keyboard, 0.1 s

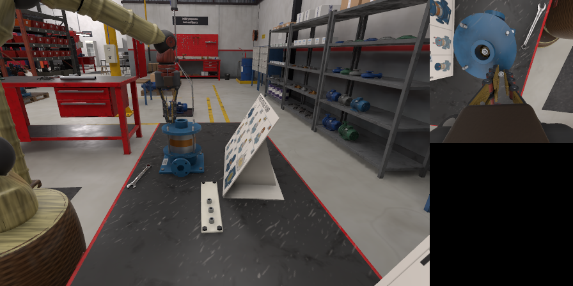R -177 248 924, 1 100 0, -97 1 -25, 11. Camera 435, 0 36 93, 100 -1 0

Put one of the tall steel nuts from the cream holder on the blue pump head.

> e13 x2
